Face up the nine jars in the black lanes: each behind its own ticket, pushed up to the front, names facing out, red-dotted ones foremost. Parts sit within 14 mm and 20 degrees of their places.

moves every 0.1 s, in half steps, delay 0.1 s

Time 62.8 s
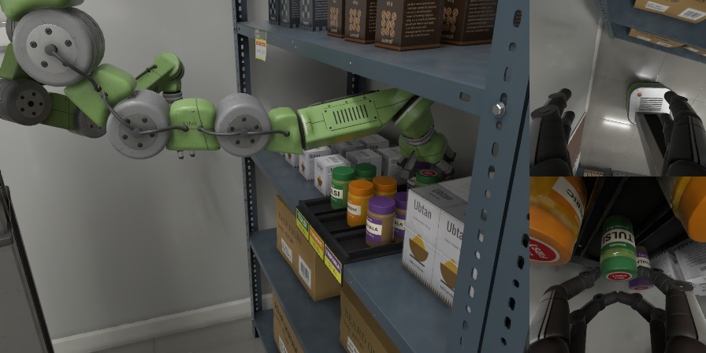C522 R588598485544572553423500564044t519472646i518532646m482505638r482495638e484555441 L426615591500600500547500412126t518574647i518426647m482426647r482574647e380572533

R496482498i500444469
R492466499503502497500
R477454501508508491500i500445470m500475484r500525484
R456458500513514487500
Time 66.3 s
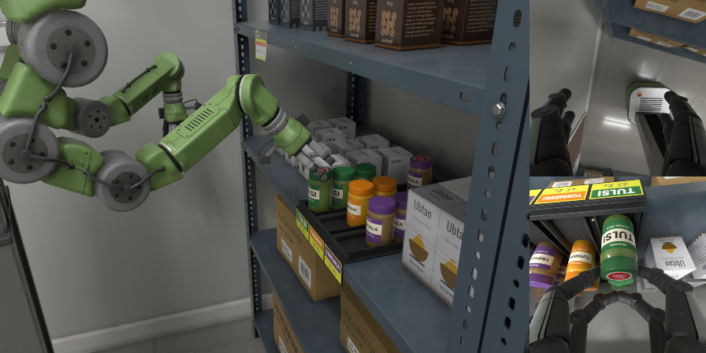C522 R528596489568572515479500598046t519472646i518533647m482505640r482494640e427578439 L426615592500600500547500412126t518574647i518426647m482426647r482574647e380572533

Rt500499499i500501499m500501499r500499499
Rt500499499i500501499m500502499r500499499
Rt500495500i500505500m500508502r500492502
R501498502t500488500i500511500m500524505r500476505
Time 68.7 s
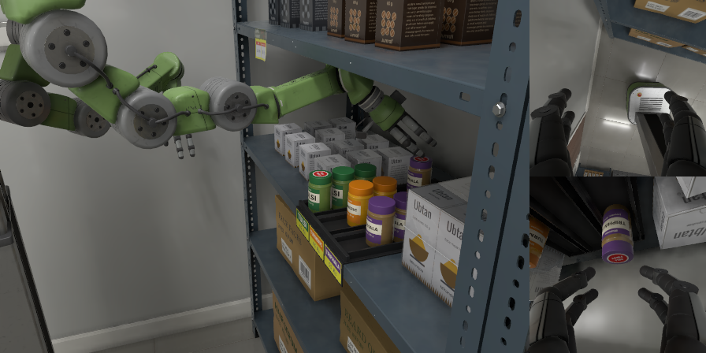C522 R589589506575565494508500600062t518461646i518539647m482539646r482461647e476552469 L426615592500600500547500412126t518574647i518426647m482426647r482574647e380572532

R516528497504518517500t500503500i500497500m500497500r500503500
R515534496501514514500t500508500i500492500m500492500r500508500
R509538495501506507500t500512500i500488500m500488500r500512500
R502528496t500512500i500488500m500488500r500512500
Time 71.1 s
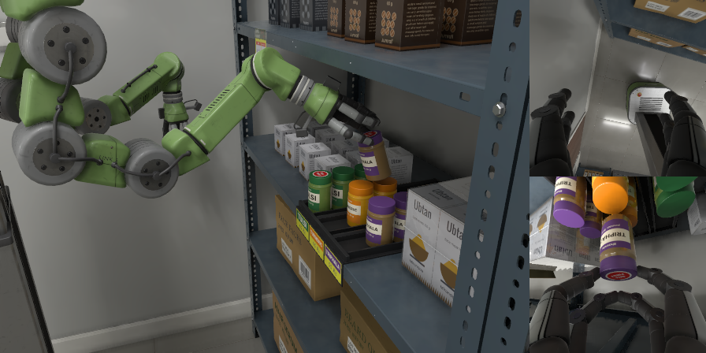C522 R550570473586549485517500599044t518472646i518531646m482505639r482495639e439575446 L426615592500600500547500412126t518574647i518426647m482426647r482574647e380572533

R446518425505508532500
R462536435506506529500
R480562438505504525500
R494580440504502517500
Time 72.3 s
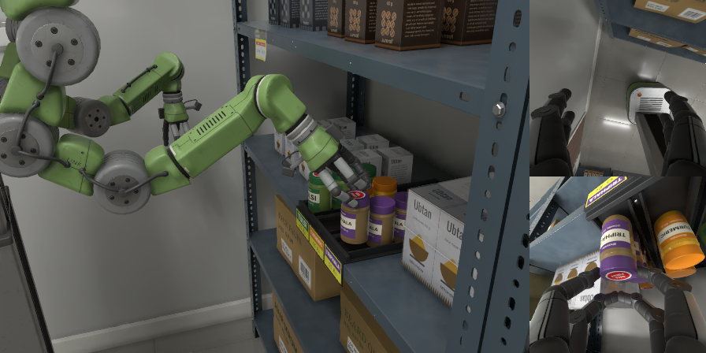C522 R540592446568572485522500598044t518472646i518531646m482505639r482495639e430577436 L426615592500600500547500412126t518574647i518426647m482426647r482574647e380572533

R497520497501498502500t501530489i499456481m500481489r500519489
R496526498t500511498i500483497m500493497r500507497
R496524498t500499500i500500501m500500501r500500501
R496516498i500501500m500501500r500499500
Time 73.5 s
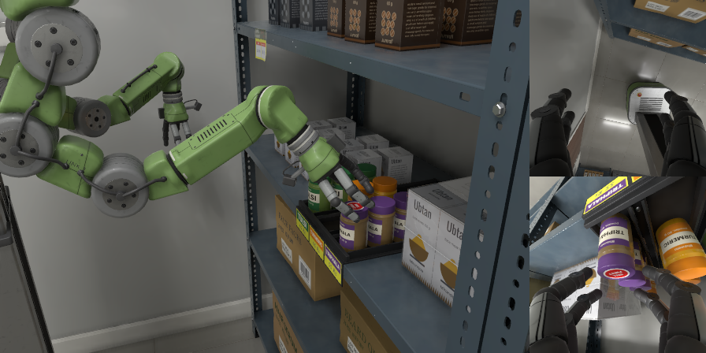C522 R541596446567573486521500598069t518458647i518543647m482534646r482466646e429579435 L426615591500600500547500412126t518574647i518426647m482426647r482574647e380572533

R583466525499502493500
R598480531499502493500m500502500r500498500
R605488533499502493500
R608492533499504493500
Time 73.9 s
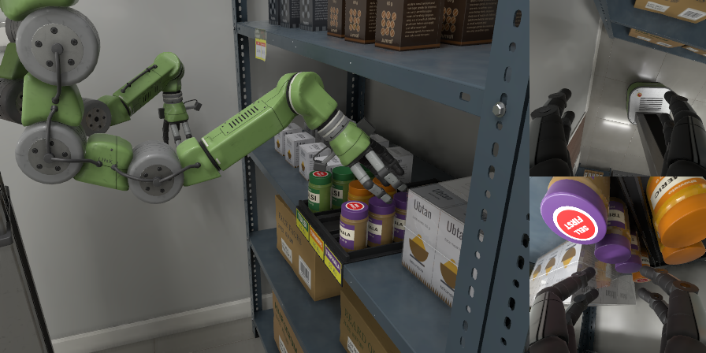C522 R559590452570570484522500598062t518461647i518539647m482538646r482462647e444575440 L426615592500600500547500412126t518574647i518426647m482426647r482574647e380572533

R607494536498504494500
R600494534498504494500
R589494530
R566496521501502494500
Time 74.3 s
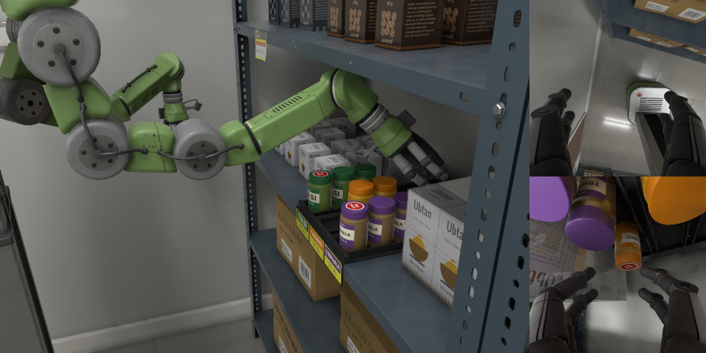C522 R581589459572567481525501597062t518461647i518539647m482539646r482461647e463567447 L426615591500600500547500412126t518574647i518426647m482426647r482574647e380572532

R532496510
R507498502
hold
hold
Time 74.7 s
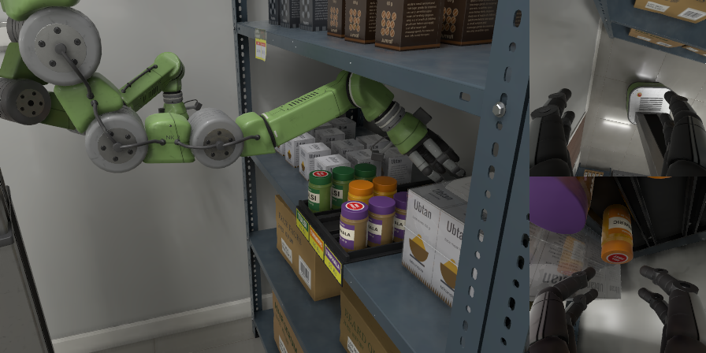C522 R588589461573566481526500597062t518461647i518539647m482539646r482461647e470563450 L426615591500600500547500412126t518574647i518426647m482426647r482574647e380572532

R507514496502500509500
R516530494504500517500t500503500i500497500m500497500r500503500
R518540493504500515500t500508500i500492500m500492500r500508500
R511542494t500512500i500488500m500488500r500512500
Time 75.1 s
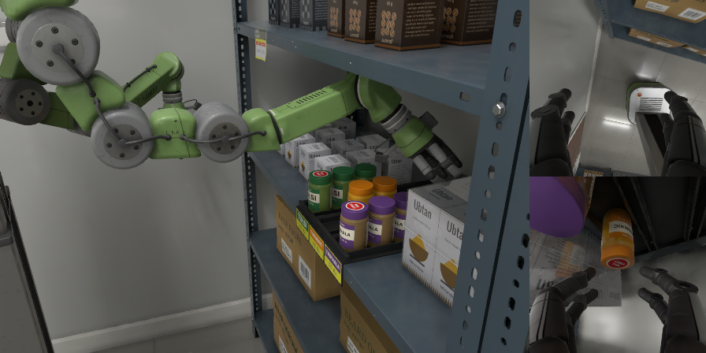C522 R590593460568571482526500597059t518463647i518538647m482538646r482462647e473560450 L426615592500600500547500412126t518574647i518426647m482426647r482574647e380572532

R502526496t500512500i500488500m500488500r500512500
Rt500505500i500496500m500488500r500512500
Rt500513496i500479494m500484495r500517495
R497502500t500527489i500459483m500468485r500532485
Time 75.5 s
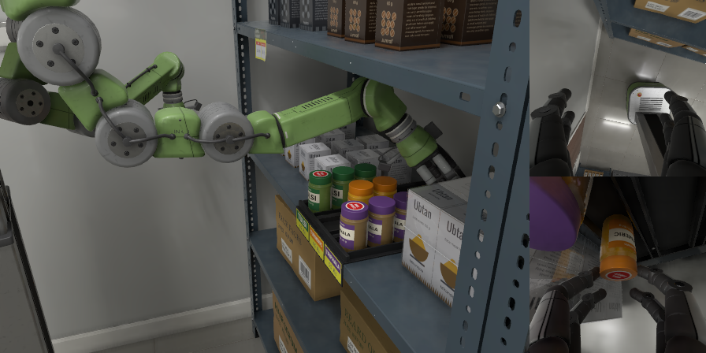C522 R591597460567572482526500597047t518470647i518533647m482524646r482476647e475560449 L426615591500600500547500412126t518574647i518426647m482426647r482574647e380572532

R500500500t500537482i500447471m500460475r500540474
R500484500m500471482r500529482
R494466499499498498500t501540481i500444469m500476486r500524485
R484458503499490493500t501539482r500524486
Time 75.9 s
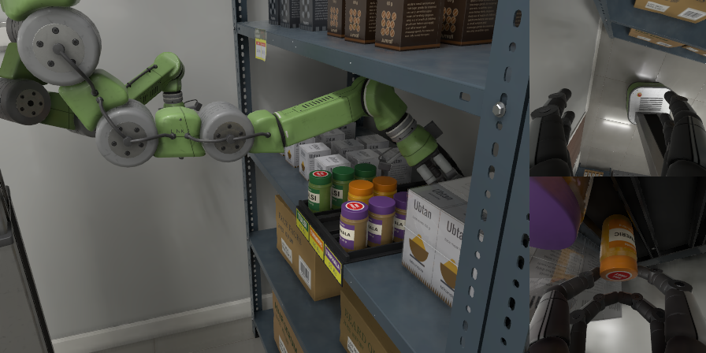C522 R591596460567572482526500597044t518472646i518532647m482505638r482495638e475560449 L426615591500600500547500412126t518574647i518426647m482426647r482574647e380572532

R467462507499482486500i500445470
R448458509497472477500
R435446512496464470500e412564472
R428438513499458467500e408560464
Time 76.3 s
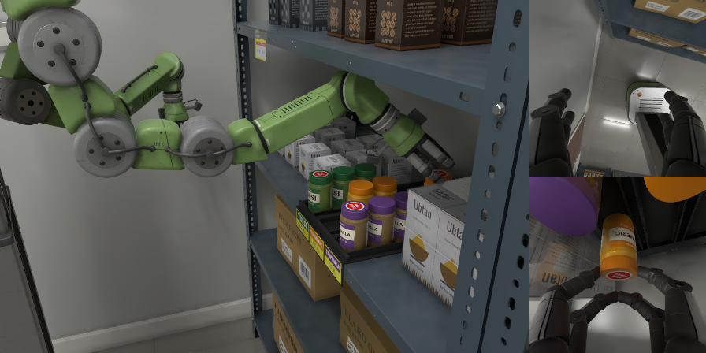C522 R584588462577563492511500599044t519472646i518532647m482505639r482495639e466566447 L426615591500600500547500412126t518574647i518426647m482426647r482574647e380572532

R426434511500456469500e413550463 Le503500503
R425432507502456475500
R426440501503458485500
R422460494500460497500
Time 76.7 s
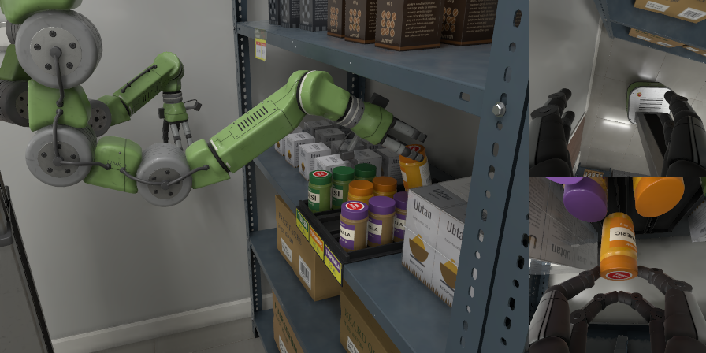C522 R569574465586547518480500598044t519472646i518532647m482505639r482495639e448576439 L426615591500600500547500412126t518574647i518426647m482426647r482574647e380572533

R417478488498460507500
R412490484493460516500
R409494484489458525500
R412500487486458527500
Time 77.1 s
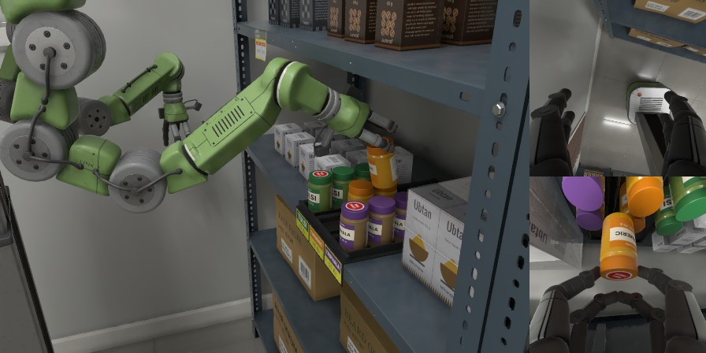C522 R551570463575553539454501589044t519472646i518532647m482505639r482495639e438576434 L426615591500600500547500412126t518574647i518426647m482426647r482574647e380572533

R420506491483460527500
R436520498484464521500
R454538507489470515500
R472564520492470509500
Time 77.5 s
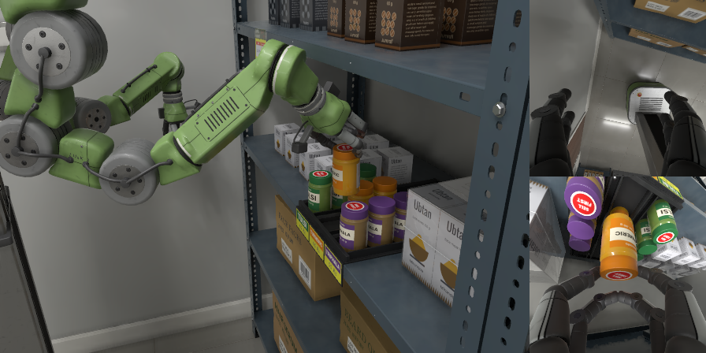C522 R536573462554568549432501573044t519472646i518532647m482505639r482495639e437571432 L426615591500600500547500412126t518574647i518426647m482426647r482574647e380572533

R484582528494470508500
R494580531497474505500
R500562526498480501500
R499534514500488500500
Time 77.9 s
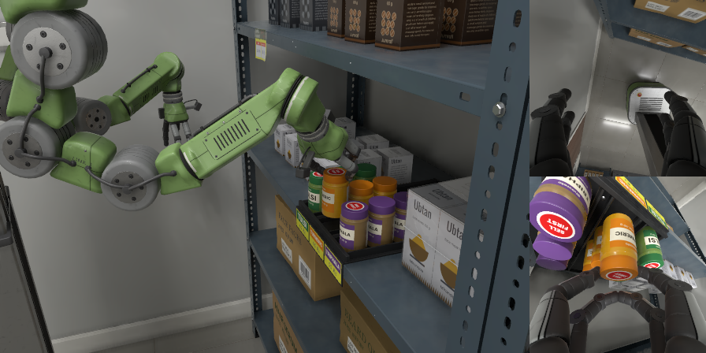C522 R533589468541572556419500559044t519472646i518532647m482505639r482495639e437574432 L426615591500600500547500412126t518574647i518426647m482426647r482574647e380572533

R498510504
Rt499538482i501445469
Ri501445469
R497498500i501445469
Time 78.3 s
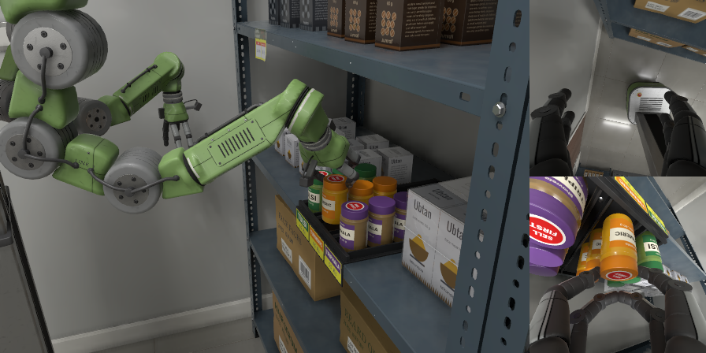C522 R533592470539572558417500556044t518472646i518532647m482505639r482495639e437575432 L426615591500600500547500412126t518574647i518426647m482426647r482574647e380572533

R500506500i501445469m500476484
R503516500t500530489i501455481m500481489r500519489
R501526502502500499500t500511498i501483497m500493497r500507497
R498528501t500499500i500500501m500500501r500500501
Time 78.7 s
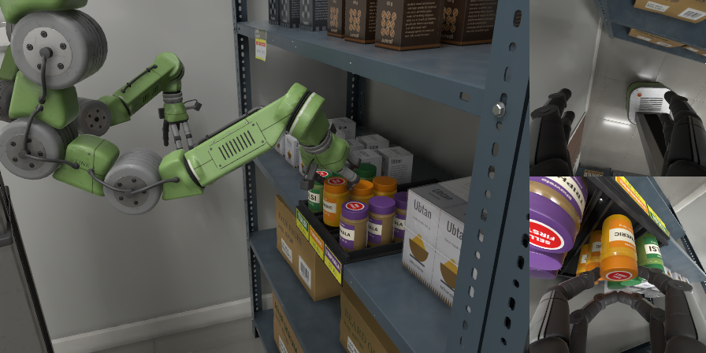C522 R534594470539572558417500556044t518472646i518532647m482505639r482495639e437576432 L426615591500600500547500412126t518574647i518426647m482426647r482574647e380572533

R496518498t500499500i500501500m500501500r500499500
Rt500499499i500501499m500501499r500499499
Rt500499499i500501499m500502499r500499499
Rt500495500i500505500m500508502r500492502
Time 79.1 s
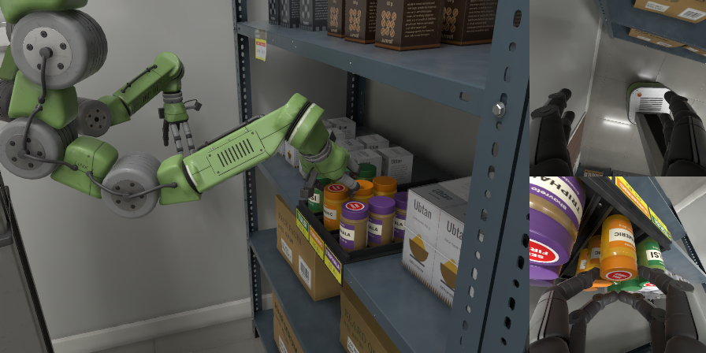C522 R534597470539571558417500556050t518469646i518535647m482507640r482493640e436578432 L426615591500600500547500412126t518574647i518426647m482426647r482574647e380572533

R497498497t501488500i500511499m500524505r500476505
R492484481497502503500i500509500m500526506r500473506
R485468463493504504500t501495500i500504500m500522504r500478504
R483454442491504505500t500501500i500498500m500513502r500487502
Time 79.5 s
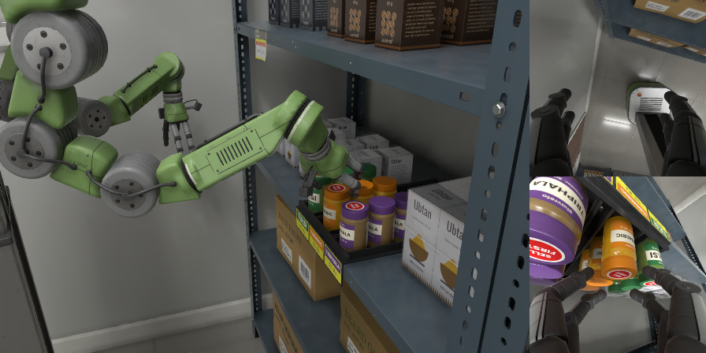C522 R533596468539573557418500557069t518458646i518543647m482529645r482471645e436577432 L426615591500600500547500412126t518574647i518426647m482426647r482574647e380572533

R483448429491504508500t500501501i500498500m500508501r500492501
R486446421489506509500t500494501i500505500m500511501r500489501
R488446419488506510500t500488500i500511500m500515500r500485500
R489446418489506509500t500489500m500513500r500487500
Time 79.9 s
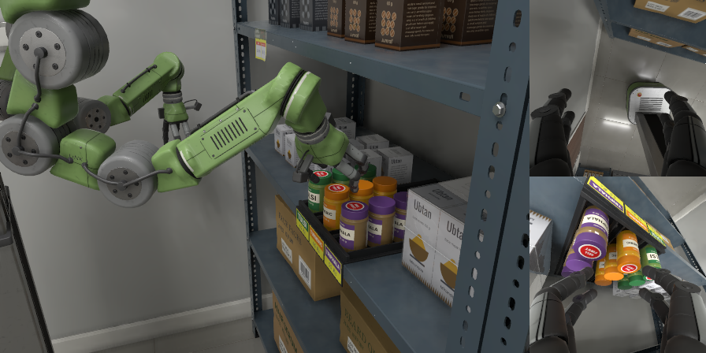C522 R530585453538578550420500560072t519456647i518544647m482542647r482458647e437571430 L426615591500600500547500412126t518574647i518426647m482426647r482574647e380572533

R489448418489506509500
R489454426489506509500
R490460441489504506500
R494476464
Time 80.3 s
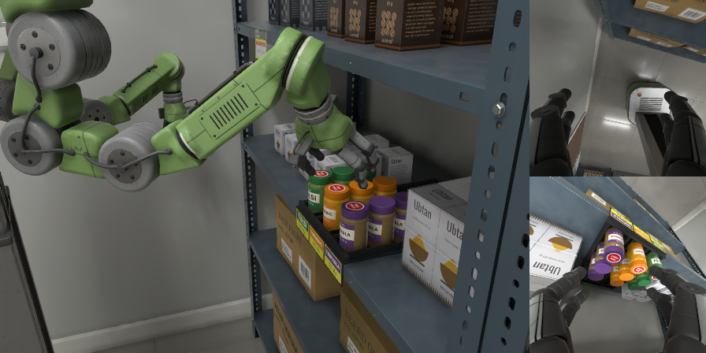C522 R528576437534584542423500563089t519447647i518552647m482553647r482448647e441562426 L426615591500600500547500412126t518574647i518426647m482426647r482574647e380572533

hold
hold
R498498501
hold
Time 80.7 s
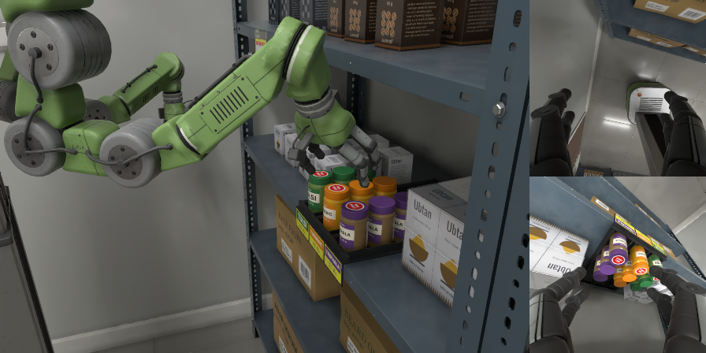C522 R527574434534585541423500564089t519447647i518553647m482553647r482447647e442560425 L426615591500600500547500412126t518574647i518426647m482426647r482574647e380572533

hold
hold
hold
hold
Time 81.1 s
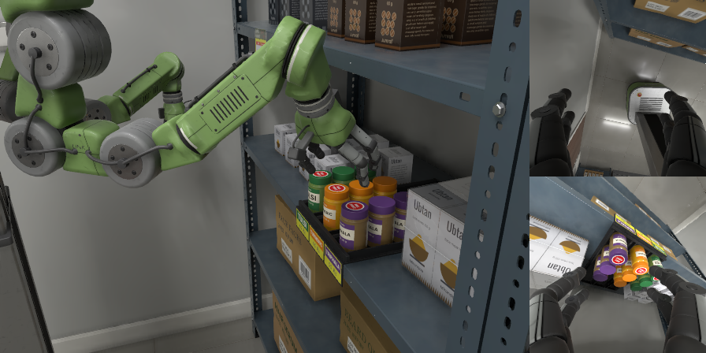C522 R527574434534585541423500564089t519447647i518553647m482553647r482447647e442560425 L426615591500600500547500412126t518574647i518426647m482426647r482574647e380572533

hold
hold
hold
hold
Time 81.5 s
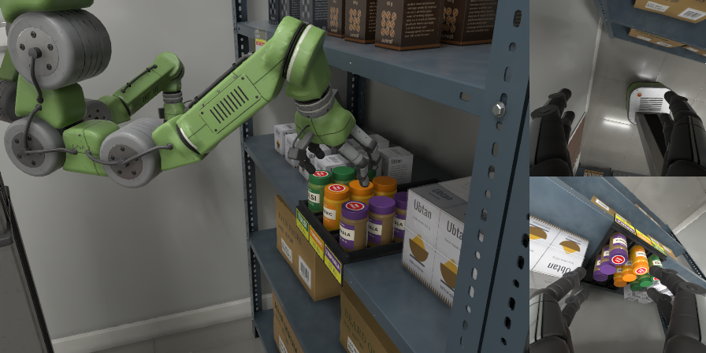C522 R527574434534585541423500564089t519447647i518553647m482553647r482447647e442560425 L426615591500600500547500412126t518574647i518426647m482426647r482574647e380572533

done
